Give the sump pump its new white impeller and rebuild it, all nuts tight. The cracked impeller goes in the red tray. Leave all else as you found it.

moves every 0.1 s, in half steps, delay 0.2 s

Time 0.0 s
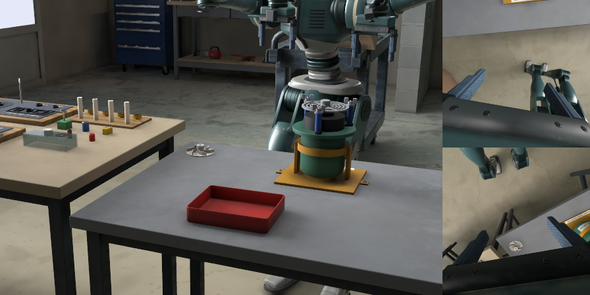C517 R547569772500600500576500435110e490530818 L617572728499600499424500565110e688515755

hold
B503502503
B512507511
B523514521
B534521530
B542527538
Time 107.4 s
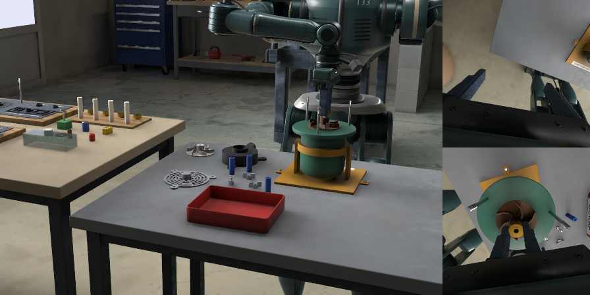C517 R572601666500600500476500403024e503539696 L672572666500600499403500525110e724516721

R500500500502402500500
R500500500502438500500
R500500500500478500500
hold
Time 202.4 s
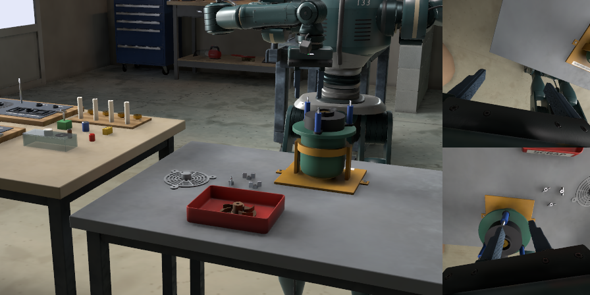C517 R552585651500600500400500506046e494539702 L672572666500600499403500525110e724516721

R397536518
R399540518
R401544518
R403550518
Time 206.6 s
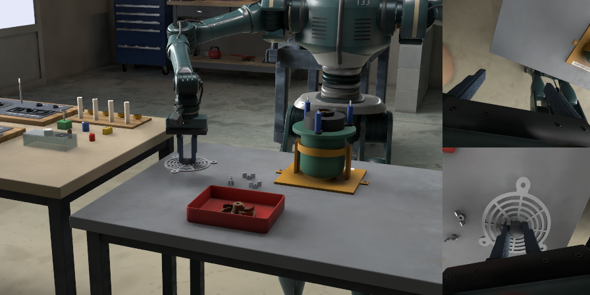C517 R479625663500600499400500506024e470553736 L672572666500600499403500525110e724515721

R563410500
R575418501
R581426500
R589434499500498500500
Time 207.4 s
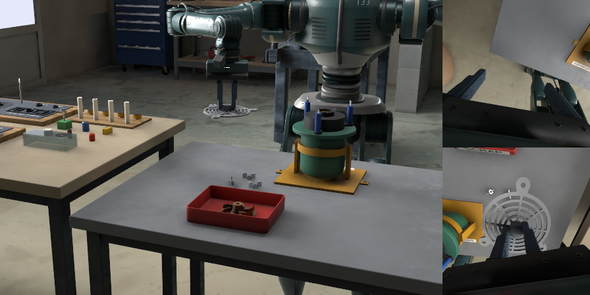C517 R510593664500600500400500505024e473542727 L672572666500600499403500525110e724516721

R605468499500498500500
R607474499
R609480501
R611486501
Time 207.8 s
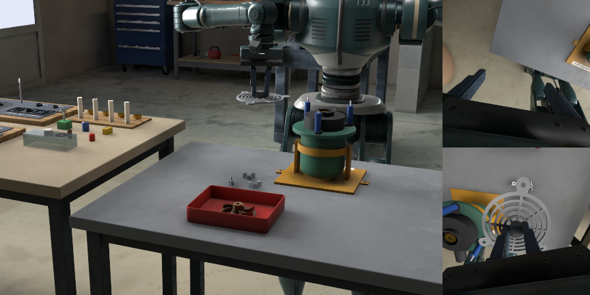C517 R533586665499600500400499504024e481539715 L672572666500600499403500525110e724516721

R611494501
R609502501
R601512500500498498500e564494450
R574522499e552500463
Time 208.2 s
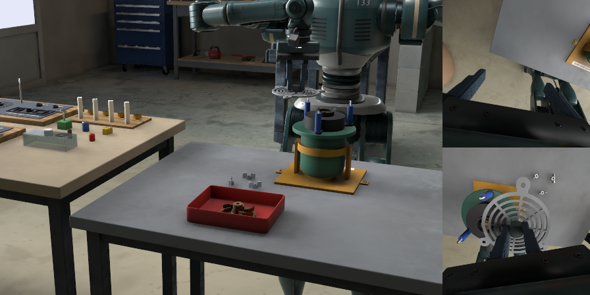C517 R561584666499600500400499504024e495538701 L672572666500600499403500525110e724516721

R546526500e534510478
R520520502
hold
R500500500
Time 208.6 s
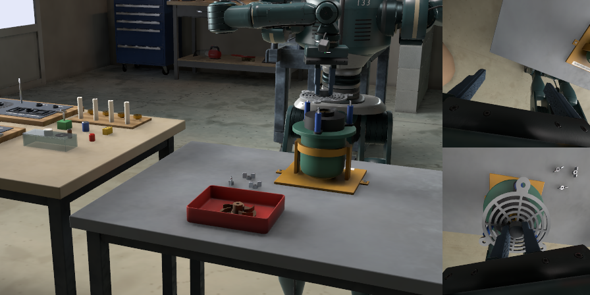C517 R572588666500600501400500503024e504539696 L673572666500600499403500525110e724516721

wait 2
R500502498
R500504498
R500508498
R500510500
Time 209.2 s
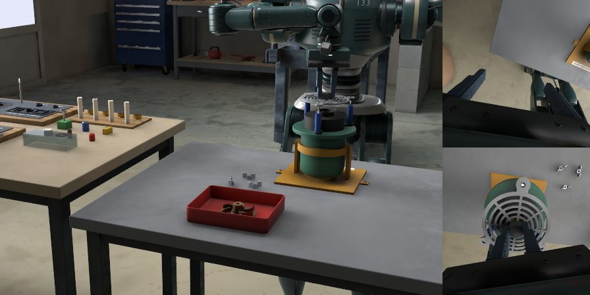C517 R572589666500600500400500503024e504539696 L672572666500600499403500525110e724516721

R500512500
R500514500
R500516500
R500514500
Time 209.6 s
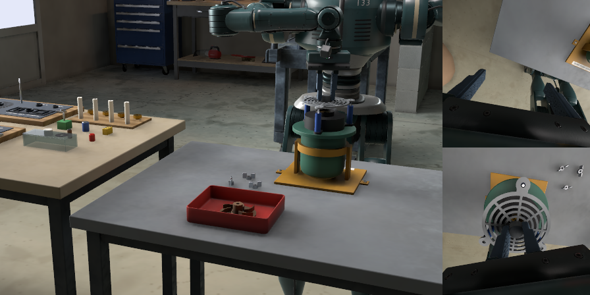C517 R572591666500600500400500503024e504541696 L672572666500600499403500525110e724516721

R500508500
hold
R500500500
hold
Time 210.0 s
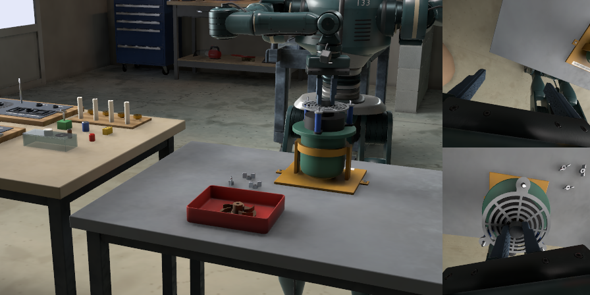C517 R572594666500600500400500503024e503542696 L672572666500600499403500525110e724516721

R500500500500500500528
hold
hold
hold
hold
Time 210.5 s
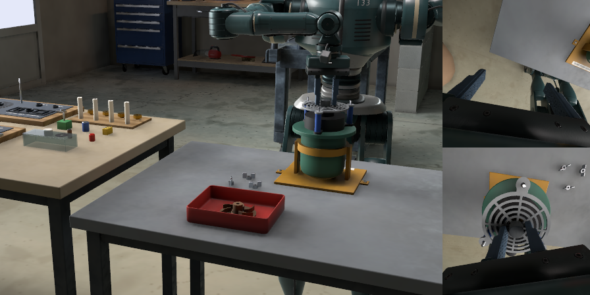C517 R572594666500600500400500503043e503542696 L672572666500600499403500525110e724516721

hold
R500496500
R500480500
R496460498498496500500
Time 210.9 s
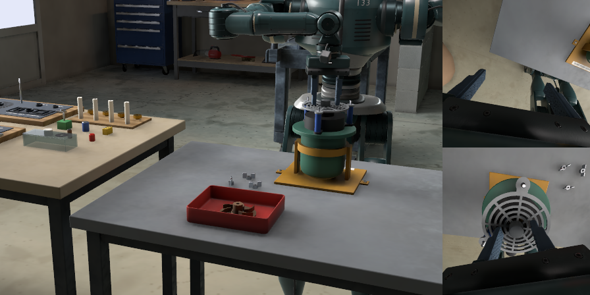C517 R572593666500600500400500503052e503542696 L672572666500600499403500525110e724516721

R473448495500482500500
R444448491500466500500
R418472486500458500500
R403504484500454500500
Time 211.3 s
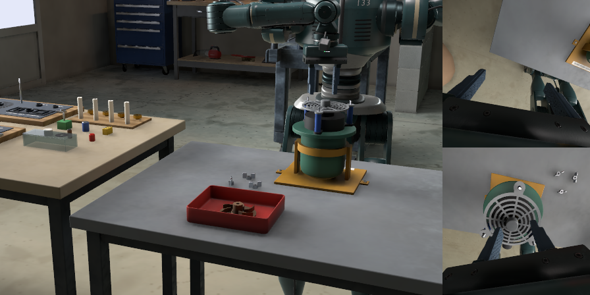C517 R566583665500600500401500489052e499537699 L673572666500600499403500525110e724516721

R399528482502452500500
R401540482500452502500
R405548483500452502500
R410556485500452500500
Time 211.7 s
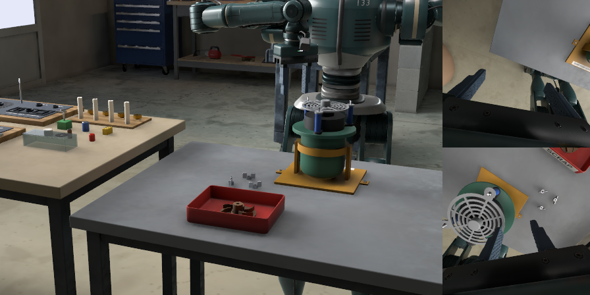C517 R545587660500600500410500456052e487541708 L672572666500600499403500525110e724516721

R414564486500452500500
R418570486500452500500
R426574485500452500500
R432580486500452500500
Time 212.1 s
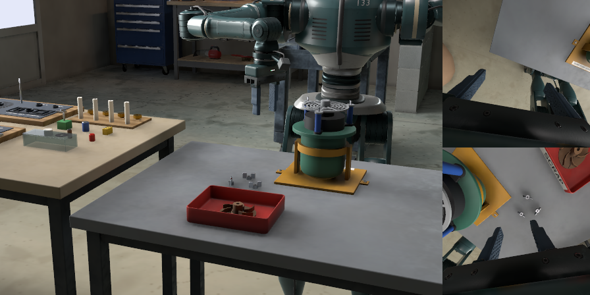C517 R526601657500600500432500427052e480547716 L672572666500600499403500525110e724516721

R438588489500452500500
R446594490500452500500
R459596493498454500500
R471594495498456500500
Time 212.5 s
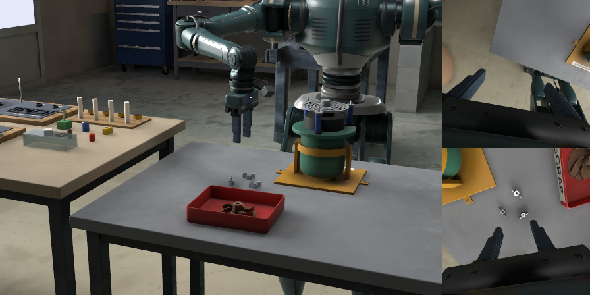C517 R512620654500600501462501407052e478554720 L672572666500600499403500525110e724516721

R484578498500464500500
R494556497500474500500
R500528498
R500508500500496500500
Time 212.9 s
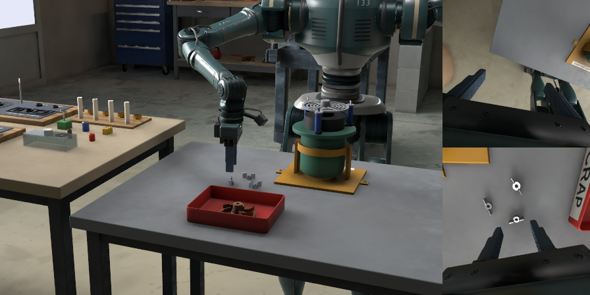C517 R507638653500600500490500401052e481561719 L672572666500600499403500525110e724516721

hold
hold
R502512500e502498498
R502526502
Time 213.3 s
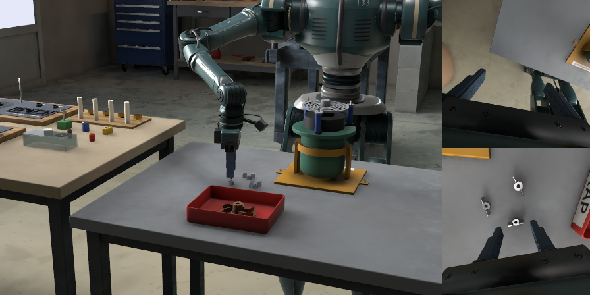C517 R507639653500600500490500400052e481561719 L672572666500600499403500525110e724516721

R502526502
R500520500
R500512498
R500508500
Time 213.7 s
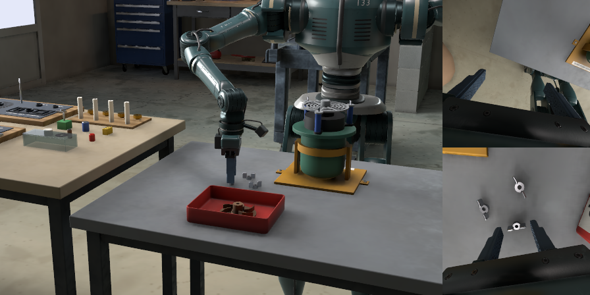C517 R507644653500600500490500400052e482563718 L672572666500600499403500525110e724516721

hold
R500502500
hold
hold
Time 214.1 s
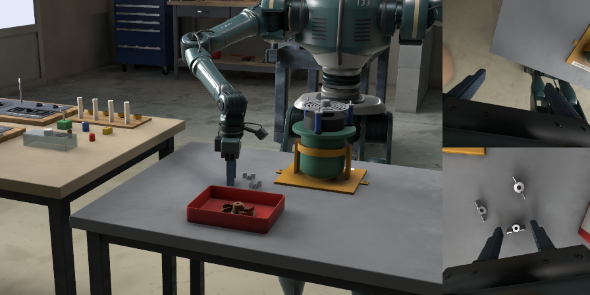C517 R507645653500600500490500400052e482563718 L672572666500600499403500525110e724516721

R500500500500500500460
R500500500500500500460
R500500500500500500460
R500500500500500500462
hold
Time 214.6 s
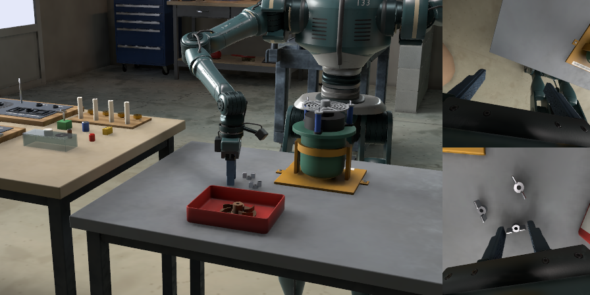C517 R507645653500600500490500400036e482563718 L672572666500600499403500525110e724516721

hold
R500496500
R500480500
R500460500498502500500
R502438504500508500500
